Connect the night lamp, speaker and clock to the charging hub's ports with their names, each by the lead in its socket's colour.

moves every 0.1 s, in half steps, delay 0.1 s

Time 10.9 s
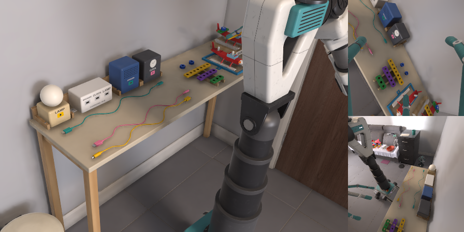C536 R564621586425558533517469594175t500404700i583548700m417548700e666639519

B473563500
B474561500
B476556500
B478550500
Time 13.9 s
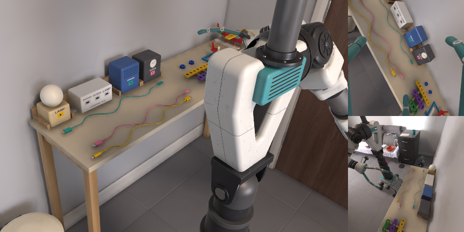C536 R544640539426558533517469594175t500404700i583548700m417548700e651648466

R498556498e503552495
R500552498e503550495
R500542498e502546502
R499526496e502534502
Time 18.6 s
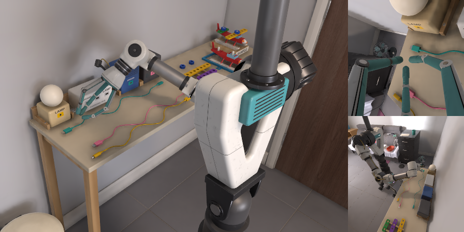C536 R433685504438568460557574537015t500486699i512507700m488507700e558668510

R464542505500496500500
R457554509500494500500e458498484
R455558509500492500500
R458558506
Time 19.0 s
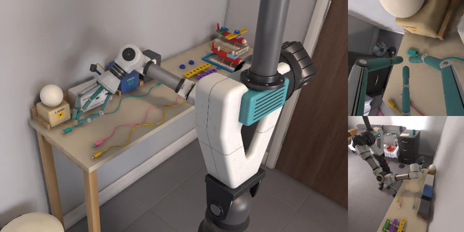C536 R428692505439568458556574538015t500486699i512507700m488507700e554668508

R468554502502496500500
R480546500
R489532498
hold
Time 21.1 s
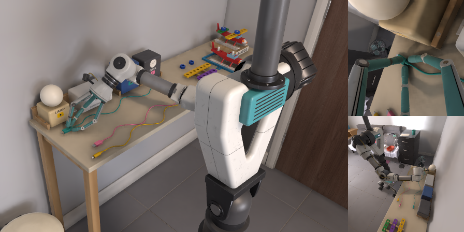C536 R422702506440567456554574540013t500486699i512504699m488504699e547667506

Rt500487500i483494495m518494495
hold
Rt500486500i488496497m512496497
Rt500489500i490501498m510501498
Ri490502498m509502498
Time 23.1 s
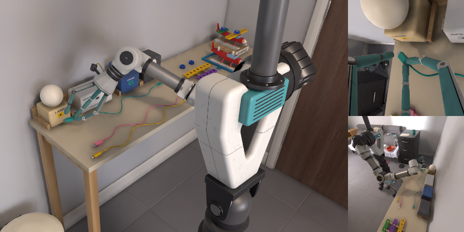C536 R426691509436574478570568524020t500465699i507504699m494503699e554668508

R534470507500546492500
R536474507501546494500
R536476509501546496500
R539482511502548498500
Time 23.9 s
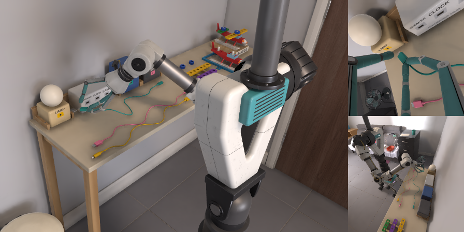C536 R439685515437576512575564485020t500465699i507504699m494503699e562672506

R537510511504546507500e529532464
R535514511504548509500e533520481
R529516513506546511500e537484533
R522518516509546513500e535424603
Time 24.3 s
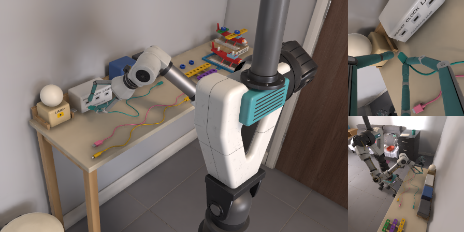C536 R445687518439573530566568468020t500465699i507504699m494503699e567677501

R507520523508540511500e516378642
R498524529506534509500e491360638
R488524533503524505500e479384600
R483518528e479426557
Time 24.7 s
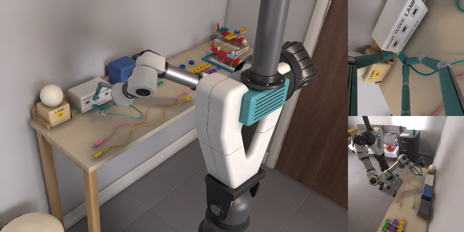C536 R446690523443568546553574458020t500465699i507504699m494503699e570662518

R485510519
hold
hold
hold
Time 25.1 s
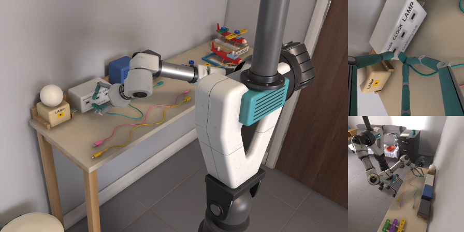C536 R444692526444567549551574456020t500465699i507504699m494503699e567653525

R499498496
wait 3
R499496494
hold
R499496494
hold
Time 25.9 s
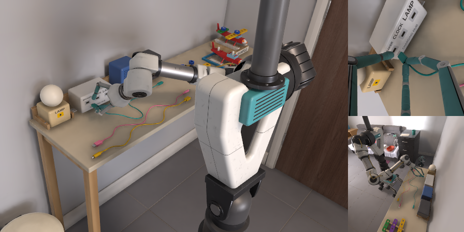C536 R444692526444567548551574456020t500465699i507504699m494503699e566653525

hold
R493494504500498500500
R485490509500498502500
R482490510
R485496507
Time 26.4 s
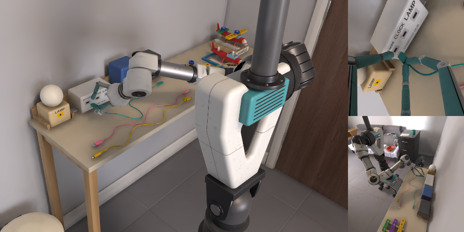C536 R443691526444567548551574456020t500465699i507504699m494503699e566653525

R488500502
R492502502
R492502502
R494502501
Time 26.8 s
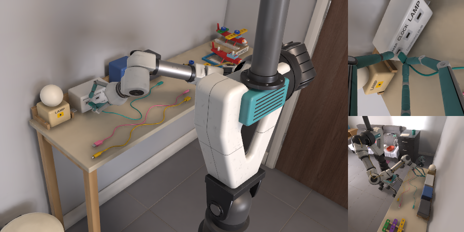C536 R440691528443567548551574456020t500465699i507504699m494503699e565653525

R494502501
R494502501
R495500503503498504500e501490506
R493496504505498505500e503478516
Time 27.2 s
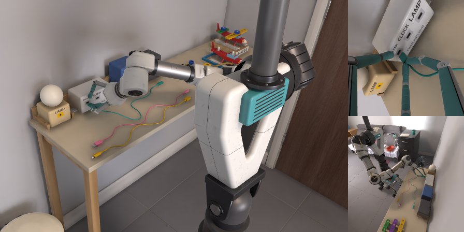C536 R440692528443567548551574456020t500465699i507504699m494503699e564653525

R491494506508498509500e500456529
R487494509508498511500e491436538
R486494511508500511500e485416546
R485494515508500509500i492494497m509497497e478408545
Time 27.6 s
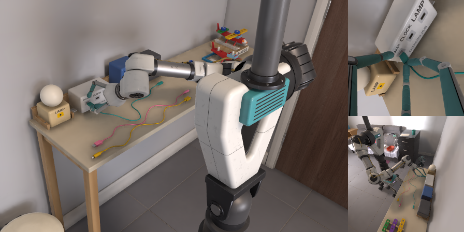C536 R438692529440563549549577459022t500465699i505508699m494505699e564648528

R484492520507500507500i493492497e480428533
R484494524i495491498m510495496e487456519
R486494523i499492499
R488496523i496492499m512496497
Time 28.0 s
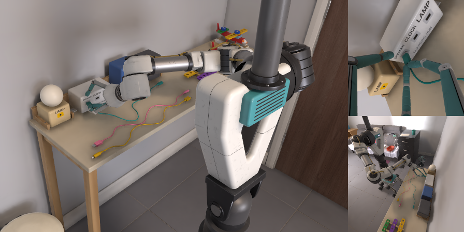C536 R437691529438559551546580462025t500465699i501510697m491506699e561636534

R495502517m512496497
R502508512e503492504
R507512507e501486506
R509510502e499482506
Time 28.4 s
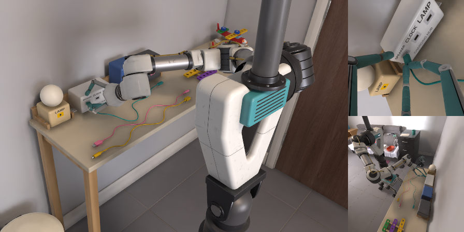C536 R437690529437559550546581463025t500465699i500511697m491505699e561635534

R507506503e501486506
hold
Ri495494498m509501498
Ri495493498m506502499
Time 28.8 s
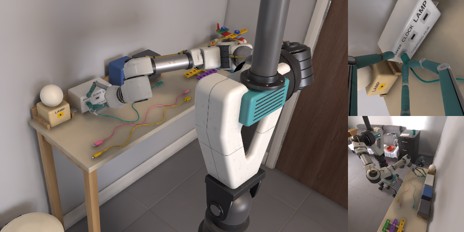C536 R438692529437559551545581463021t500465699i501508698m494502699e560633535

Ri497492499m506502499
Ri498492499
Rt500505500i512498502m490507502
R498498500t500511500
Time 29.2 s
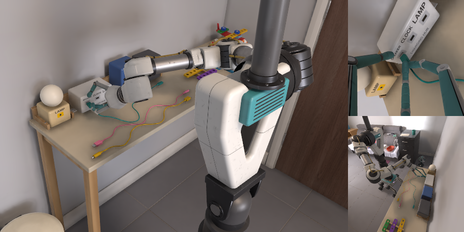C536 R438692530438559552545581463018t500465699i500509698m499499697e560632535

R500492500t500512500
R500482498t500512500
R503474495498502498500t500511500
R506470491493502493500t500507498i491490496m511494496
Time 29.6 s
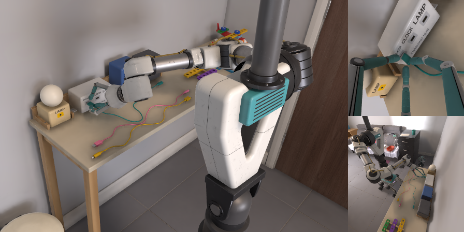C536 R438691530438559552545581463019t500480699i511510700m488507699e560632535

R512470487489502488500t500517493i475484488m525485488
R515472485487504484500t500501501i503501501m498501501
R518476480489502486500
R520480480t500496503
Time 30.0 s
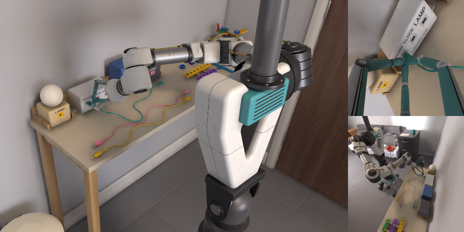C536 R440687528442565549549576457003t500489698i506502698m494502697e560629536

R518484480
Ri501501500m499501500
hold
hold
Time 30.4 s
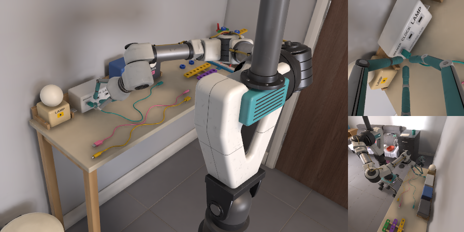C536 R443685525444568548552573456015t500486700i512507700m488507699e560627537

hold
Rt500487500i497498500m502499500
hold
Rt500487500m502499500
Rt500489500
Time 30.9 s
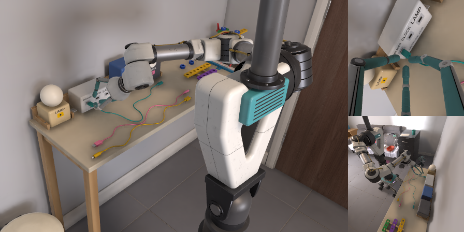C536 R443685525444568548552573456019t500476700i510506700m489506699e560627537

hold
hold
hold
hold
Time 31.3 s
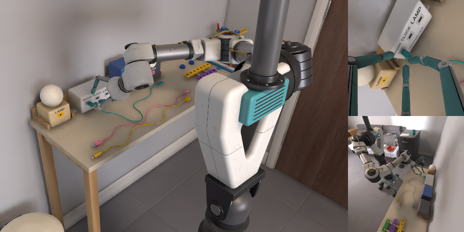C536 R443685525444568548552573456025t500465700i509505700m490506699e560627537

hold
R493508507500496500500
R487520517500492500500
R484532524500488500500
R484536524500486500500
R487534517e513502502
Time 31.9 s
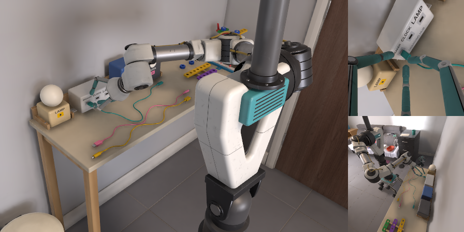C536 R442688527443568546553573457025t500465700i509505700m490506699e561628537

R491530508500494500500
R495520503
hold
R500502498
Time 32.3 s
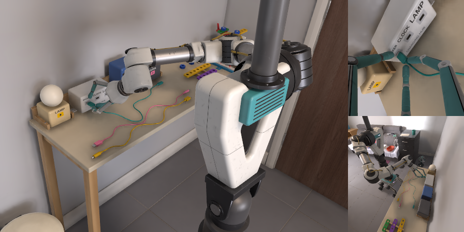C536 R440693530441568543555573460025t500465700i509505700m490506699e562629537

hold
hold
Ri491495496m510495497
hold
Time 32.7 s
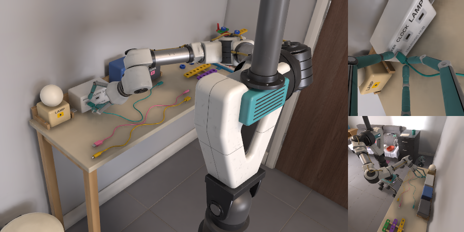C536 R440694530441568543555573460025t500465700i509505700m490505699e562629537

Ri491495496m510494496
Ri485494494m515493493
Ri480492492m521491491
Ri478494491m522493491
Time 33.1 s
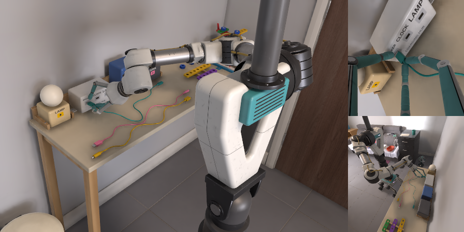C536 R440694529441568543555573460020t500465700i507501698m493501698e562629537

Ri476496490m523495490
Ri474500490m524498490
Ri473502490m526500490
hold
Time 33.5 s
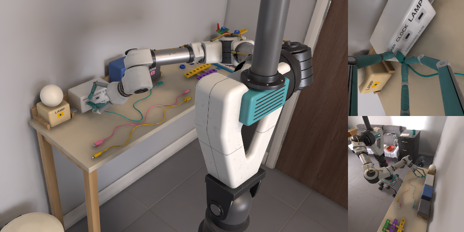C536 R440694529441568543555573460019t500465700i506501698m494501698e562629537

hold
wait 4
R500498500
hold
hold
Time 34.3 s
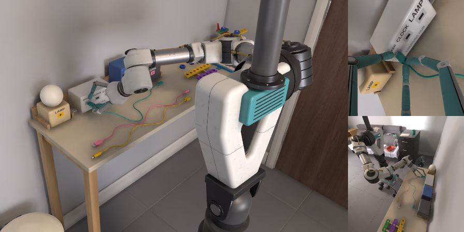C536 R440694530441568543555573460020t500465700i506503698m494503698e562629537

R499498496503500504500
R497500495505500507500
R495498495508500511500
R491496498508500511500
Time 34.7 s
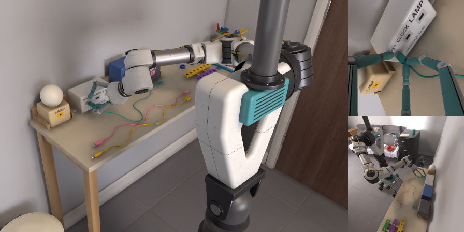C536 R440694530440567544554574461020t500465700i506504698m494504698e562629537

R488492502509500513500
R487490507509500513500
R485490509m508492497
R482490514m513486494
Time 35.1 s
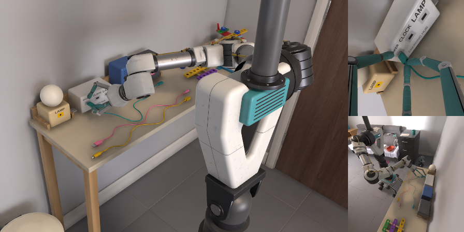C536 R439693530436561546549579464023t500465700i506507698m494507698e563632536

R480488514i480494492m516482491
R481488518i487495495m520486491
Ri492496497m522489491
R489492516m523489491
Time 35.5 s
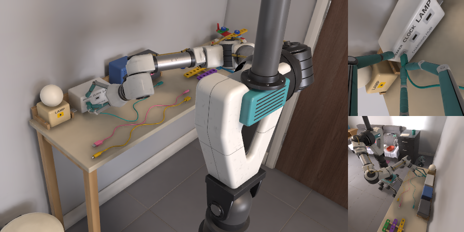C536 R437692530434560546548580465028t500465700i495508695m484503700e563632536

R494498513
R500502508
R505504505
R507504503
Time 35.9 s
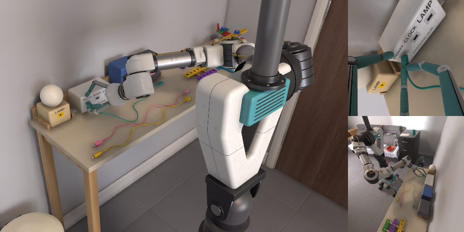C536 R437692530434560546548580465029t500465700i495509694m483504700e563632536

R506502501
hold
Ri491498497m522492492
Ri490499496m522494492
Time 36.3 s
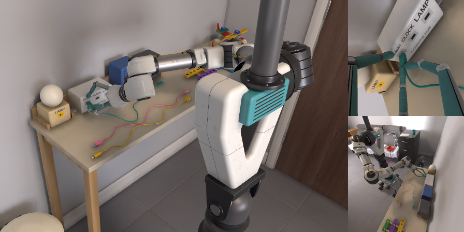C536 R438693529434559546548581465025t500465700i496505695m485500700e564633536

Ri489499496
hold
Rt500506500i511499505m505506500
Rt500512500
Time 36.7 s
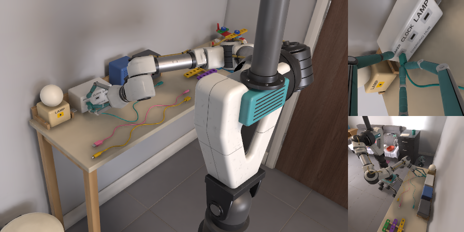C536 R438693529434559547548581465025t500465700i497505695m485500700e564633536

R499492504t500512500
R498482502t500513500i507496502
R500472498500502498500t500503499i500492500m507497498
R505464493496508493500t500510496i487485494m518490493
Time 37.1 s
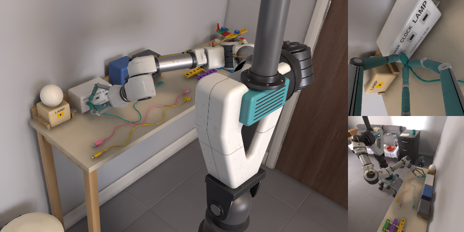C536 R439692530435559547548580465017t500479700i505510699m488506700e564633536

R508464488491512487500t500505500i507498500m498502500e474474505
R513470481489514484500i508502500
R516472478489512486500i509505501m495509501
R520478478i504502500m497503500
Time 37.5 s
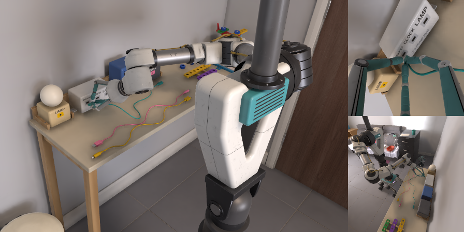C536 R440688529440564548550577459011t500486699i510505699m490505699e561629537

R519482482i500501500m499500500
R512488487i498500500m501499500
Rm501499500
R501496496
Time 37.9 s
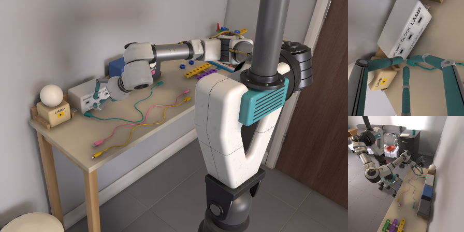C536 R443685526444568548552573455016t500486699i513507699m487508700e560628537

hold
hold
hold
R492518500500492500500
R484538503500482500500
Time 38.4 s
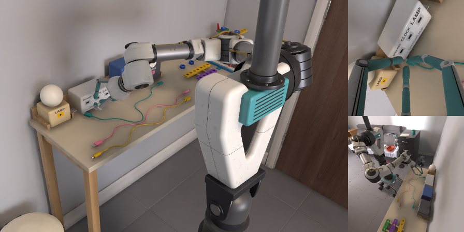C536 R443685526444568548552573455015t500486699i512507699m488507699e560628537

R479556506500468500500
R479560508500460500500
R482560510500460502500e538500507
R485558507500464502500
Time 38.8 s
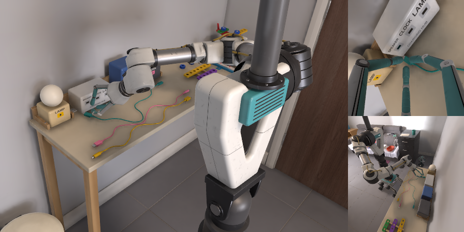C536 R440694526438568538559573465015t500486699i512507699m488507699e563629537

R489548504500476502500
R492538500
R496524499
hold
